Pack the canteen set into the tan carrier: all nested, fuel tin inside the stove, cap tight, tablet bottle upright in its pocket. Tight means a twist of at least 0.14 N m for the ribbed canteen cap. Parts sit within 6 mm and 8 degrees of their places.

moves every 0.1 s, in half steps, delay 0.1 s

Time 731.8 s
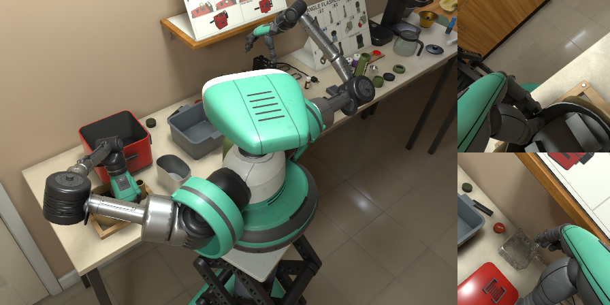C545 R535697570500600500419500558096t515488623i521606624m504606625r487607622l472604602e612698519 L425762444489599507446488583000t516462624i522450626m504451624r488453621l473451609e417677389

Le498508498
hold
L500500498
Lt504469485i497518492
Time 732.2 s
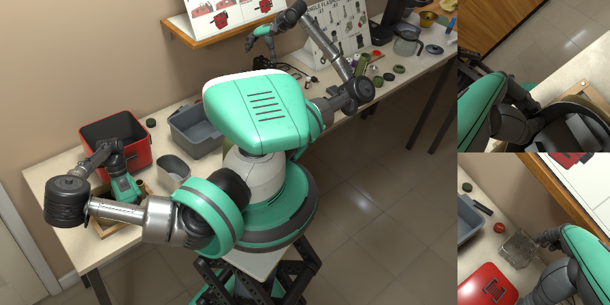C545 R535697570500600500419500558096t515488623i521606624m504606625r487607622l472604602e612698519 L425763444489599507446488583000t516462624i522450626m504451624r488453621l473451609e417679389

Lt502484494i498510496m500503498r500501500
Lt500501500i500501500m500501500r500499500
Lt500501500i500499500m500499500l500499500
Lt500501500i500498500m500498500r500498500l500498500
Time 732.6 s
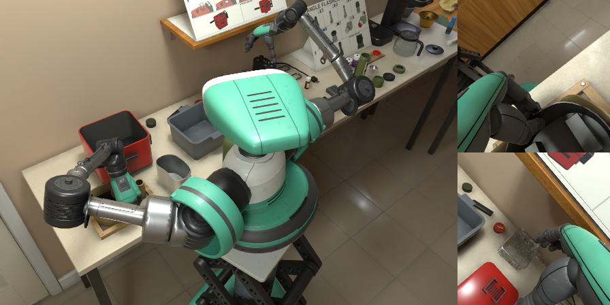C545 R535697570500600500419500558096t515488623i521606624m504606625r487607622l472604602e612698519 L425763444489599507446488583000t516464624i522449626m504451624r488453622l473451609e417679389

L500502500t500501499i501494501m500497500r500497500l500497500
Lt500502499i501494500m500496500r500496500l500496500
Lt500507500i500489499m500489501r500490500l500487500
Lt500508500i499486499m500489501r500485501l500485500
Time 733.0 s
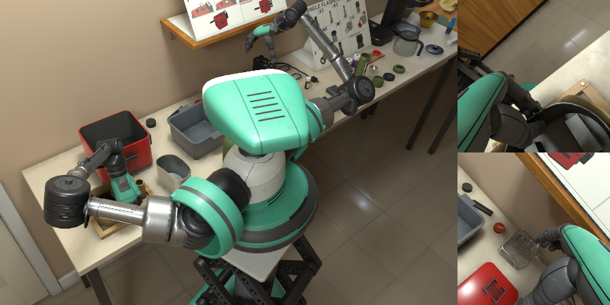C545 R535697570500600500419500558096t515488623i521606624m504606625r487607622l472604602e612698519 L425763444489599507446488583005t516466624i522446626m504447624r488449621l473447609e417679389

Lt500504501i499490500m500491501r500489500l500489500
Lr500493500l500495500
Lt499498500
Li500501500
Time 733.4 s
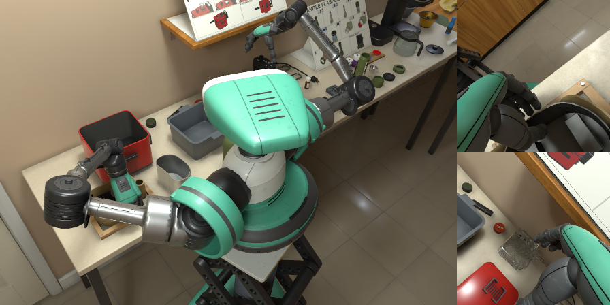C545 R535697570500600500419500558096t515488623i521606624m504606625r487607622l472604602e612698519 L425763444489599507446488583021t516472625i521435626m504436625r488436622l472434609e417679389

L500480500
L500448500
L503418510500492500500e507466491
L511400526500480500500e512454502
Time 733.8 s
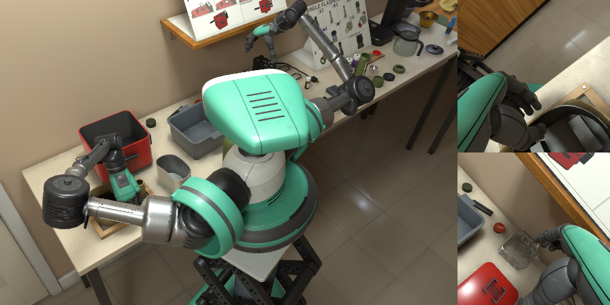C545 R535697570500600500419500558096t515488623i521606624m504606625r487607622l472604602e612698519 L425756444489599507445488583019t515470624i521436626m504436625r488436622l472434609e417677387

L520412549498460498500
L531444574499440496500
L535470591499428496500e507498557
L536486595499426496500e508502551
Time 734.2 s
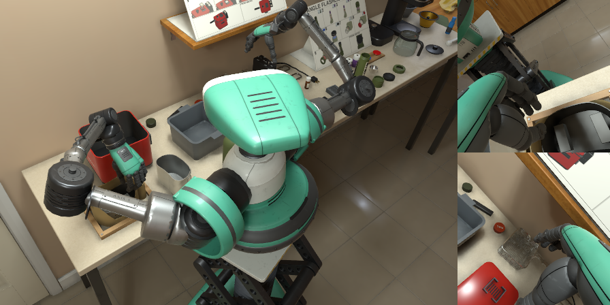C545 R536697570500600500419500558096t515488623i521606624m504606625r487607622l472604602e612698519 L430740456489599503421489560019t515470624i521436626m504436625r488436622l472434609e419671391

L539490594501424496500e508502547
L539492594502424496500e504512533
L537490593502424496500e501520526
L537492591502424496500
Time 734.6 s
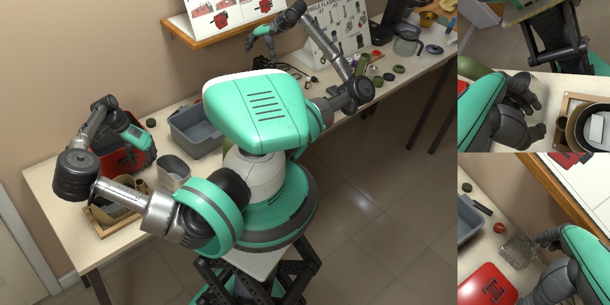C545 R535697570500600500419500558096t515488623i521606624m504606625r487607622l472604602e612698519 L438737476492600497401492510019t515470624i521436626m504436625r488436622l472434609e421672401

L537496593504422497500e501514520
L539498594504422497500
L539504594506424497500
L539508592506424499500e517478526
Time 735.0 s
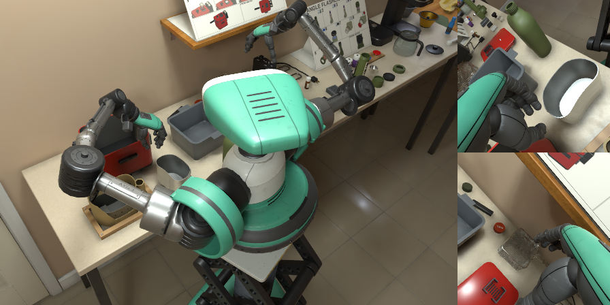C545 R535697570500600500419500558096t515488623i521606624m504606625r487607622l472604602e612698519 L446736495497600495410495456019t515470624i521436626m504436625r488436622l472434609e422674407

L539514592506424499500e527464538
L537516591506424501500e538456547
L534516583506430501500e540464549
L529512570506442501500e539472545
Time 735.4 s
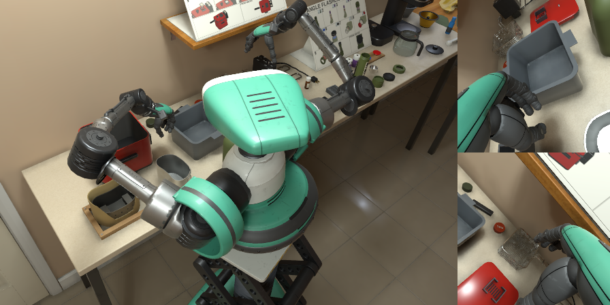C545 R535697570500600500419500558096t515488623i521606624m504606625r487607622l472604602e612698519 L454739514499600497447497416019t515470624i521436626m504436625r488436622l472434609e427668415

L518508547506462501500e528482532
L508504519504482501500
hold
hold
